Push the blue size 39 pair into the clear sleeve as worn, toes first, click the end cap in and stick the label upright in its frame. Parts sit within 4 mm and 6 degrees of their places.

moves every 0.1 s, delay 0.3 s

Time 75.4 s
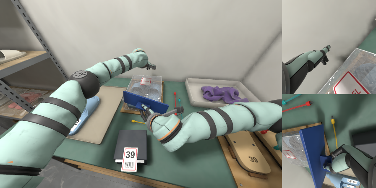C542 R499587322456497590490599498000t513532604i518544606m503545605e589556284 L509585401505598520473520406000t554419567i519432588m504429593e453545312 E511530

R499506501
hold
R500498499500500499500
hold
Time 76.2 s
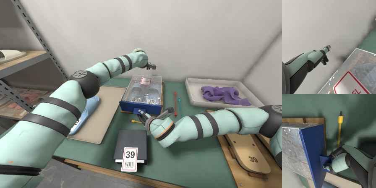C542 R496598325444500583500600500000t513532604i518544606m503545605e588560284 L509585401505598520473520406000t554419567i519432588m504429593e453545312 E511530

L500498496
hold
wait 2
R499501500498501500500 L499507499500499499500
R499504501497501500500 L498516499
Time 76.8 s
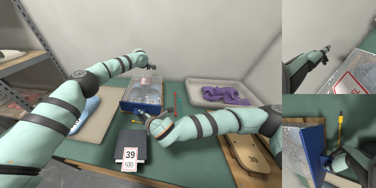C542 R495598325444500583500600500000t513532604i518544606m503545605e588560284 L509585400505598520473520406000t554419567i519432588m504429593e453544312 E511530

R499506501496501500500 L498519500
R499506501496501499500 L498518500
R500504502 L499516498501500500500
R501504504 L499515497
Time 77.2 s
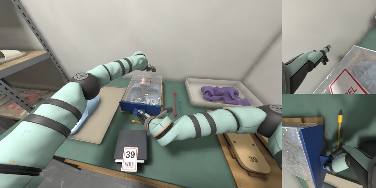C542 R495600325445503583500600497000t513532604i518544606m503545605e587560284 L509590401506598520474521406000t554419567i519432588m504429593e453547312 E511530

R501504505 L499514497
R501503505 L499513497
R501501506 L499507496
R502499507 L499501495
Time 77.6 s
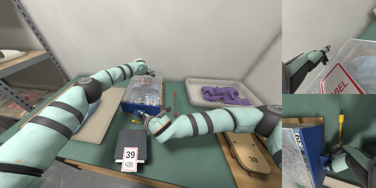C542 R495603327446506584501600494000t513532604i518544606m503545605e586560284 L509598401506598520474521406000t554419567i519432588m504429593e453551312 E511530

R502499506 L499498494
R501499506 L499497494
R501498505 L499498494
R501498504t507534479i497472482 L499498495e501497500
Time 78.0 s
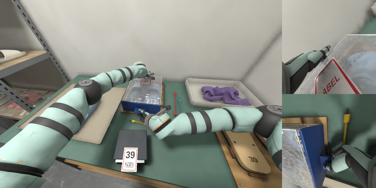C542 R496604330445506584501600494000t513532604i518544606m503545605e586561284 L509601401506598520474521406000t554419567i519432588m504429593e453553312 E511530

R501498505 L499498495i500502500
R501498506 L499498494
R501498507 L499499494i500506499
R502498507 L499499494i500508499
